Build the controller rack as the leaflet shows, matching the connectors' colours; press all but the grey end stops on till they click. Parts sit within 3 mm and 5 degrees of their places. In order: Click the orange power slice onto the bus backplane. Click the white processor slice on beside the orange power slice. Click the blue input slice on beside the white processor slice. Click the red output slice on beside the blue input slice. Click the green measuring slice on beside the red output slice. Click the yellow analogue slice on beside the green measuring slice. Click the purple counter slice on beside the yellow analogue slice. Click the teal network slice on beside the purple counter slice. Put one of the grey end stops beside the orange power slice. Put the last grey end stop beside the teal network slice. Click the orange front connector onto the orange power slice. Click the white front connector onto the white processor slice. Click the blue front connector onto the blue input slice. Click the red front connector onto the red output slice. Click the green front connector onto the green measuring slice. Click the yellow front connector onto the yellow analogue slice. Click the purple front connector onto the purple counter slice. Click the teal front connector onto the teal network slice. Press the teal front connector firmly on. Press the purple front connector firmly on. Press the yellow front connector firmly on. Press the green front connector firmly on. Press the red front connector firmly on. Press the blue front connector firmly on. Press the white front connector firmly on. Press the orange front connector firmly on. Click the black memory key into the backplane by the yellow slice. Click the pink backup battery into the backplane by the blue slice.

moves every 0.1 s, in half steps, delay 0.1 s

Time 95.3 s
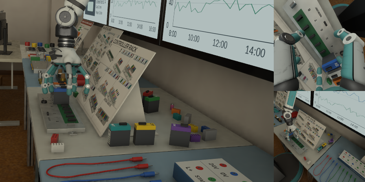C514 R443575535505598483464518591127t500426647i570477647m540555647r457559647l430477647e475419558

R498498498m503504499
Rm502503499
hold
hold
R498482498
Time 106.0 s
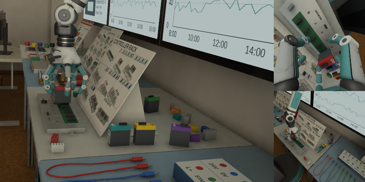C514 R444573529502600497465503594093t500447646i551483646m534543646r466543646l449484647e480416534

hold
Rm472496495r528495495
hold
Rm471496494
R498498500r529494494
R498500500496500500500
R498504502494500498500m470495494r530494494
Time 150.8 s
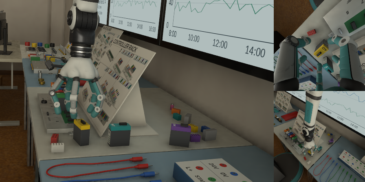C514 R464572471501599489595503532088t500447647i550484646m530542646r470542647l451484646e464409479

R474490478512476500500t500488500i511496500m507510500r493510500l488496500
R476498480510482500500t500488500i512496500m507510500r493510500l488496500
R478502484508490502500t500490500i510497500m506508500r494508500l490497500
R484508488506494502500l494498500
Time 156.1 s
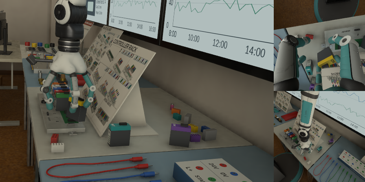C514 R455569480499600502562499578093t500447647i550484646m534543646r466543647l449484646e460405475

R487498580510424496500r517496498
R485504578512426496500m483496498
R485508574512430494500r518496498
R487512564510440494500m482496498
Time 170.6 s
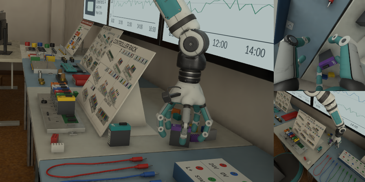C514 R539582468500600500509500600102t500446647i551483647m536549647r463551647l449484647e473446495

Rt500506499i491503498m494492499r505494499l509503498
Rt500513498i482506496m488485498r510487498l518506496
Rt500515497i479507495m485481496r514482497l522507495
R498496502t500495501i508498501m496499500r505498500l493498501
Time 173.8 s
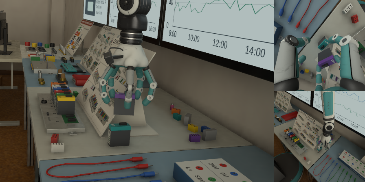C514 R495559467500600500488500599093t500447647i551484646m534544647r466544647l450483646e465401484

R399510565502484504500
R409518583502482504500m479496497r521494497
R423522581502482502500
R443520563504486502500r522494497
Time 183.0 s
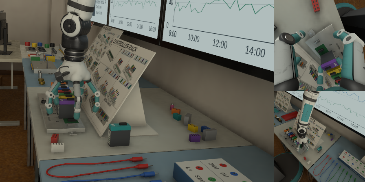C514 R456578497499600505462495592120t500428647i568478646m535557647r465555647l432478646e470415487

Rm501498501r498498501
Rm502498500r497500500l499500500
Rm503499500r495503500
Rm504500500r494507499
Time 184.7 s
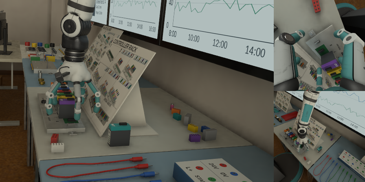C514 R457579496499600505462495592132t500426647i570478647m543559647r456560646l430477647e470415487

R504458490t500504500i496501500m498497500r502497500l504501500
R514456480t500508500i490503501m494492501r506491501l510503501
R533460456496502498500t500499500i499500500m500499500r501499500l501500500
R551468435494504498500t500499500m500501500
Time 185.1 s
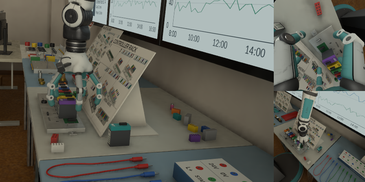C514 R458570494499600504462496592124t500430647i566479647m541557647r459557647l434478647e468407486

R565476421494510500500
R573482413494516500500
R577488413496514496500
R581494419496506494500
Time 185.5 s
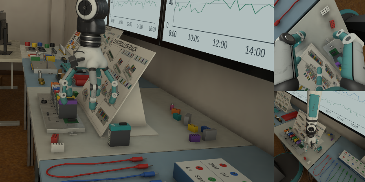C514 R472565478500600500469500595125t500429647i567478647m541557647r458557646l433478647e464401482

R583504435498500494500
R579514451496496496500
R568524469496494496500
R556530483496494496500
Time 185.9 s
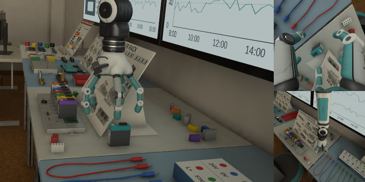C514 R491566463503600498471503596125t500429647i567478647m541557647r458557646l433478647e464406480

R534528492498496496500
R514522498
R502512500498500498500
R500502502
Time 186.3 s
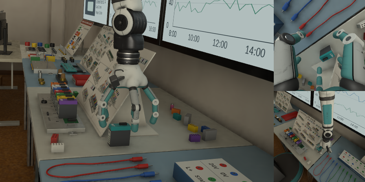C514 R499573460505600497468504595125t500429647i567478647m541557647r458557646l433478647e466414480

hold
hold
hold
R498512500500498500500
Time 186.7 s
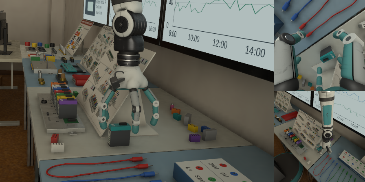C514 R500573460506600496468505595125t500429647i567478647m541557647r458557646l433478647e467415481

R496526498t500502500i499500500m500499500r501499500l502501500
R496530498500498498500t500503500i495502500m498497500r503496500l505502500
R498526500t500507500i490503501m495492501r506491501l510503501
R498518502t500502500i498501500m499498500r502498500l502501500
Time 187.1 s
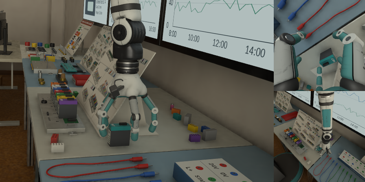C514 R500579460506600496466505594121t500431647i565479646m540556647r460555646l435479646e467419480

R498510502t500502500i496501500m498497500r503496500l504501500
Rt500499500i503499500m501502500r498503500l497499500
Rm501501500l498499500
Ri499501500m500500499r501499500l501500500
Rt500504500i494502500m497496500r504494500l506502500
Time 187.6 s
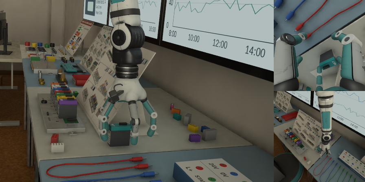C514 R500581460506600496466506594117t500433647i563480647m539554647r461554647l437480647e467422480

Rt500507500i490503500m495493500r506491500l510503500
Rt500510500i490503500m494491500r506492500l510503500
Rt500510500i496501500m500501500r500501500l504502500
Rt500498500m499500500r501500500
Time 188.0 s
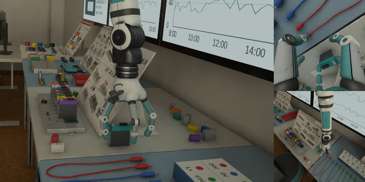C514 R500581460506600496466506594101t500441647i553483647m536547647r465546647l447482647e467422480

Rt500497500i495502499m495496499r505495499l505502499
Rt500503499i486505497m489486498r511486497l514504497
Rt500513498i478507495m484479496r516480495l522507495
Rt500513498i481506496m484482496r516483496l519506496
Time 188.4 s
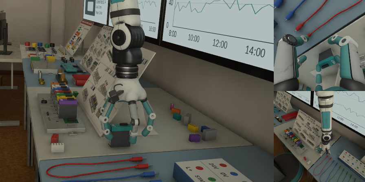C514 R500581460506600496466506594094t500443647i545486645m535542646r466540646l455485645e467422480

Rt500500501i510497502m498503500r501505501l491497502
R498492500t500495501m496510501r502513502
R498484500m496512501r502515502
R498474502m496506501r502509501
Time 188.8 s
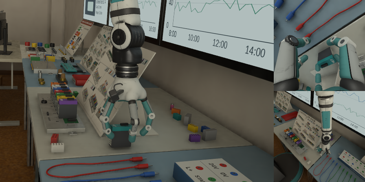C514 R500580460506600496466506594092t500447647i547485646m536542646r465542647l454485646e467422480

R498468502m494504500r505505500
R496478502m493502500r506502500
Rr507500499
Rm493499499r508498499
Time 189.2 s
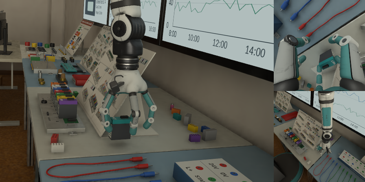C514 R499576460507600496466506594099t500446646i551484646m535548647r464549647l450484646e467417480

Rm492497499r508497499
Rr509496499
R498496502m491496499r509496499
R496494502m490495499r510495499
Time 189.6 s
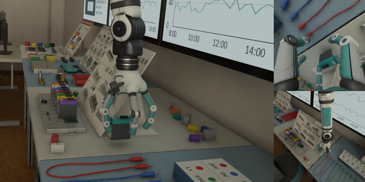C514 R500576460506600496466506594098t500446646i551484646m535547647r465547647l450484646e467417480

R490482502500502502500r511495499
R478470504m489495499r511495499
R456462509502506500500m489495499r512495499
R430462519502510502500m488495499r512495499
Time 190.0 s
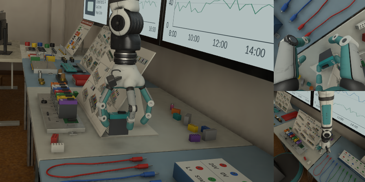C514 R496571460506600496468505594096t500446646i551484646m535545647r465545646l450484646e466413480

R414468533502512504500m487495499r513495499
R409478549502510504500r513495499
R413492565502504502500m486496499r514495499
R417500577502496502500m485496499
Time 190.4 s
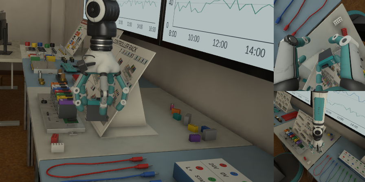C514 R478566469504600497475503597094t500446646i551484646m535543647r466543647l450484646e463403479

R423508581502490500500r515496499
R431514577502486500500m484496498
R443520563504490500500r516497498
R457524547504498498500m483496498
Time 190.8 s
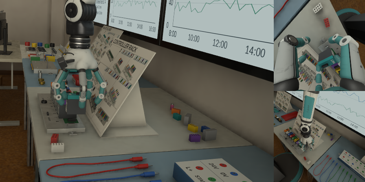C514 R462568485504600499468502595093t500446646i551484646m534543647r466543647l450484646e465403482

R474524528m483497498r517497498
R486520514m482497497
R494510506r518497497
Rm481497497
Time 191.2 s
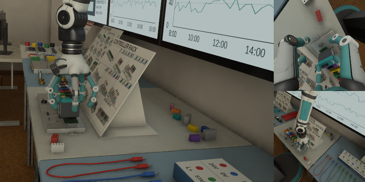C514 R457573491504600500468501595093t500446646i551484646m534543647r466543647l450484646e467410483

Rr519497497
Rm480497497
Rr520498497
Rm479497497
hold
Rr521498496
R498500500m478497496
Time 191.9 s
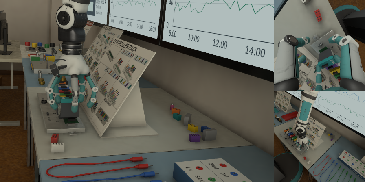C514 R457573491504600500468501595093t500446646i551484646m534543647r466543647l450484646e467410483

R498504502r522497496
R498508504502500498500m477497496
R500508504r523497497
R500506502m476497496
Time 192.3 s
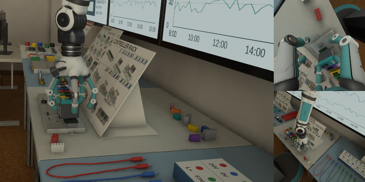C514 R457575491505600501468501595093t500446646i551484646m534543647r466544646l450484646e467411483

R498506500r524497496
R498506500r525497496
R498506500m476497496r525496496
Rm475497496r526496496
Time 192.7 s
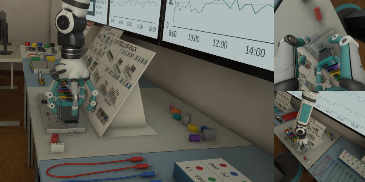C514 R457577491505600501468500595094t500446646i551484646m534543647r466544646l450484646e467413482

R498500502
Rm474497495r527496496
hold
Rm473497495r527495495
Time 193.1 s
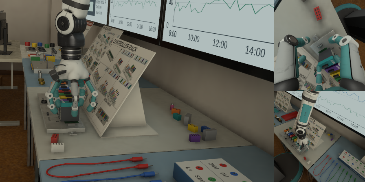C514 R457577492505600501468501595094t500446646i551484646m534543647r466545647l450484646e468414482

Rr528495495
Rr528494495
Rm472497495r529494495
Rr529494494
R498500500m471497494
R498504500r530494494
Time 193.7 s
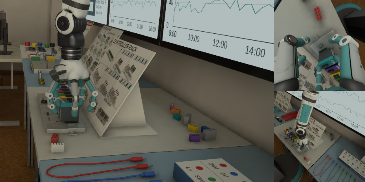C514 R457577492505600501468501595094t500446646i551484646m534544647r466544647l450484646e468414482

R500508500m470497494
R500512500
R500516500r531493493
R500520500m469496494
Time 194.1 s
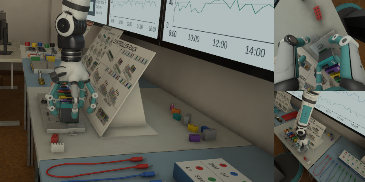C514 R457579492505600502468500595093t500446646i551484646m534544646r466544646l450484646e468415482

R498520500
R500518500m469497495r532494494
R500514500m469497495
R500504500r534494494
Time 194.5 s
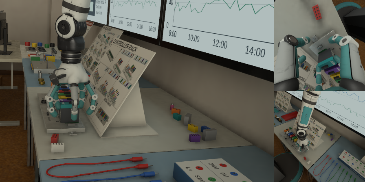C514 R457579492504600504468498595093t500446646i551484646m533543645r466543645l450484646e467416481

R500494502m468497495
R500490502m468497495r535494494
R500488502m467496495
R498490502m466496494r535493493
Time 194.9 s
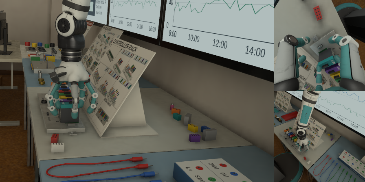C514 R457578491505600502468500595094t500446646i551484646m534545647r467544647l450484646e467415482

R498492502r535493492
hold
Rm465495492r535493491
Rm464494491
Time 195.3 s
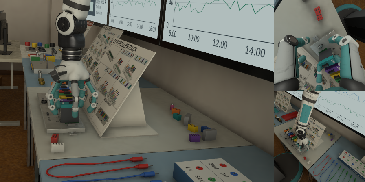C514 R457578491505600500467501595094t500446646i551484646m534545648r467544648l450484646e468415483

Rr535492490
R498494500t500498500i502499500m465496491r534494490l497499500
R498498498t500497500r534495490
R500502494t500498500m464496491
R500500492t500496500i504499500m466499492r533497491l496499500
R502498492t500498500i502499500m466497491r534495491l498499500
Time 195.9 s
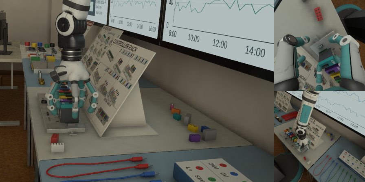C514 R457578491505600501468501595097t500444646i552483646m534546647r466546647l447483646e468415482

R502498492t500495500i505498500m468499492r532497492l495498500
R502498492t500498500i502499500m467496492r533494492l498499500
R502498490t500496500i505498500m469498493r530496493l495499500
R502498490t500499500i502499500m469495494r531493494l498500500
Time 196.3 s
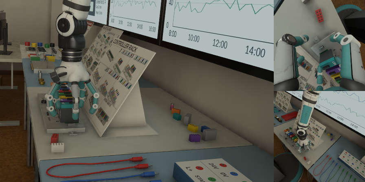C514 R458578490505600501467501595105t500440646i556482647m534551646r466551646l444482646e467415481

R502498490t500496500i505499500m471497495r529495495l495499500
R502496490t500498500i501500500m470494495r530492495l499499500
R504496488t500495500i504499500m472496496r528494496l496498500
R504498488t500499500i501499500m471494495r529491495l499499500
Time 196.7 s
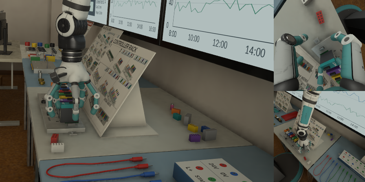C514 R458578489505600501468501595113t500437646i560481647m533556646r466556646l440481647e466415480

R504498488t500496500i505498500m474495496r527493496l496499500
R504498488t500494500i507498500m477497498r525495497l493498500
Rt500493500i507498500m479497499r524495498l493498500
R504496492m480495499r523494499
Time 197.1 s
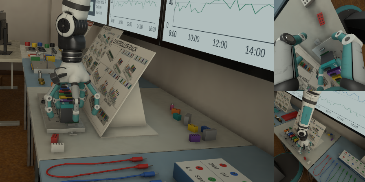C514 R458578487505600501468501595121t500433647i564479647m533560646r465560646l437479647e466415479

Rm481494499r522492499
Rm481492499r520490499
Rm483492500r519490500
Rm484491500r518489500
Rm485491500r517489500
Rm486490500r516488500
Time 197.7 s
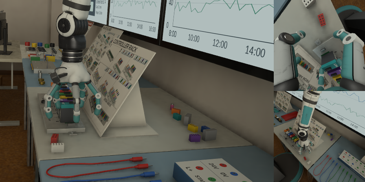C514 R459578487505600501468501595127t500428646i568478647m534563646r466563647l432478647e466414479

Rm487490500r515488500
Rm488489500r514487500
Rm489489500r512487500
Rm490489501r511487500
Rm491489501r510487500
Rm492490501r509488500
Rm494490501r509488500
Rm495491500r507489500
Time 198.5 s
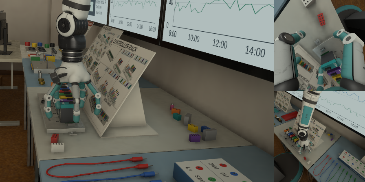C514 R459578487505600501468500595123t500428646i568478647m534559647r465559647l432478647e466414479

Rm496492500r506490500
Rm498493500r504491500
Rm500494500r502493500
Rm501495500r501494501
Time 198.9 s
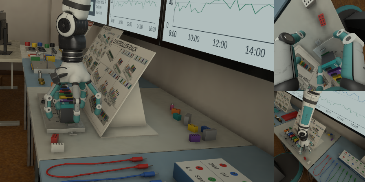C514 R459578487505600501468500595118t500428646i568478647m536554647r465553647l432478647e466414479

Rt500501500m501497500r500497501
Rt500498500i502499500m504502500r495505500l498499500
Rm506507500r492509499
Rm506509499r492510499
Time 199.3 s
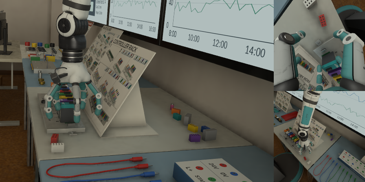C514 R459578486505600501468500595117t500428647i569478647m538552647r463551648l431478647e465414479

Rl499500500
Ri501500500
hold
hold
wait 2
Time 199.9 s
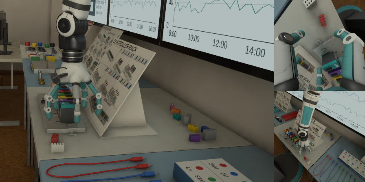C514 R459578486505600501468500595131t500426647i570477647m543559646r457559647l430477647e465414479

R498482500
R500464500t500503500i499500500m498498500r501499500l501500500
R508456490500506500500t500507500i495501500m496495500r503496500l505502500
R520458478500510502500t500510500i492503500m494492500r505493500l508503500
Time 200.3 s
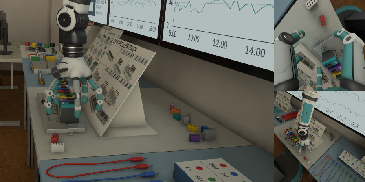C514 R459573486505600501468500595129t500428647i570477647m543559646r457559647l430477647e465410479

R545464457498514506500t500510500i490503500m497495500r506492500l510503500
R565474439498516506500i496502500m497495500r503496500l505501500
R567484441498512504500i496501500m497496500r503496500l505501500
R559490449500506504500t500495500i496501500m497496500r502497500l504501500
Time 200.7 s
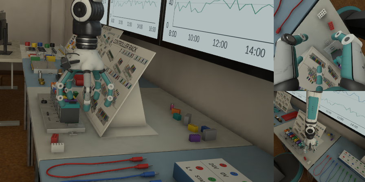C514 R471566476502600500479501598111t500438647i561480647m538552646r462552647l439480647e463402480

R555494457502504502500t500503500i484505499m490487499r510487499l515505499
R567498459502510500500t500498500i498501500m499499500r501499500l501501500
R587504459500522502500t500503500
R602512471500536502500r496505500
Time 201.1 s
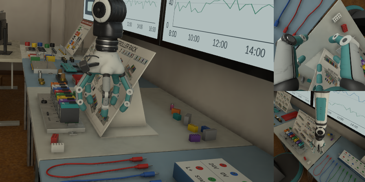C514 R485566466500600500486500599100t500438647i553483647m533545646r467545647l447483646e463404480

R614520489500548502500l497499500
R616524513500554502500
R612526537500558502500
R603526555498560500500
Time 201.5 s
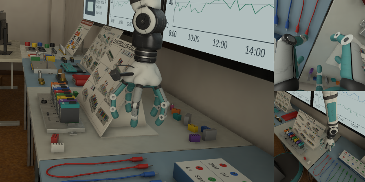C514 R510571465497600501523500597105t500439647i558481647m535549646r464549647l442482647e469416485

R595526569498562500500
R587524581498564500500
R581522589498566500500
R567516597498570498500
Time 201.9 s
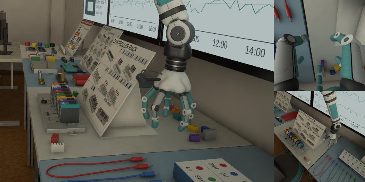C514 R531577482496600501565502576105t500439647i558481647m535549646r464549646l442481647e476430498

R545508605498572496500
R527500610498574494500
R517494612498574494500
R511492610502574494500
